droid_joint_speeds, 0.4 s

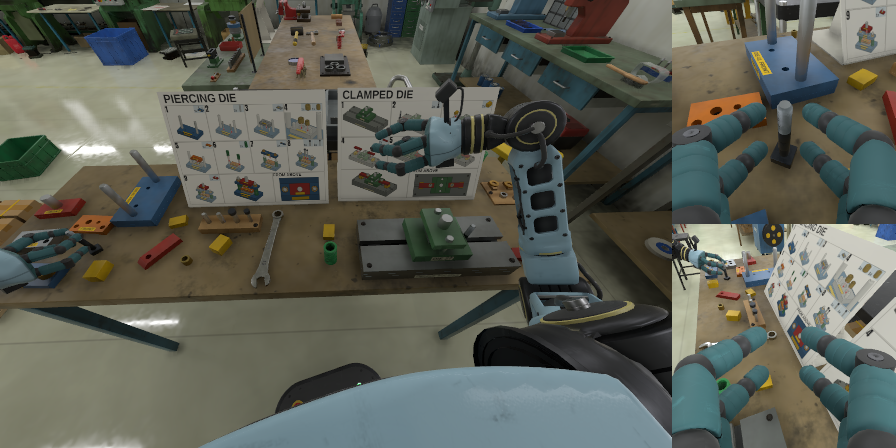R joints 13 42 19 125 -86 79 -115, 464 -216 250, 52 77 -37, 83 -56 0, 26, tips 19 -21 131, 19 21 131, -19 21 131, -19 -21 131. L joints 21 55 0 57 -64 64 -169, 583 496 59, 75 -54 -37, -58 -81 0, 28, tips 19 22 131, 19 -22 131, -19 -22 131, -19 22 131. Torso joints 631. Base. Camera 125 -21 504, 59 -18 -79, -28 -96 0

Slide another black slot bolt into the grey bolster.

[0.00, 0.00, 0.00, 0.00, 0.00, 0.00, 0.00, 0.77, 0.000, 0.000, 0.000, 0.000, 0.000, 0.000, 0.000, 0.000, 0.000, 0.000, 0.000, 0.000, 0.01, -0.01, -0.01, -0.01, -0.01, 0.00, 0.00, 0.86, 0.000, -0.017, 0.000, 0.000, 0.012, -0.001, 0.000, 0.012, -0.001, 0.000, -0.012, -0.001, 0.000, 0.000, 0.000, 0.000]
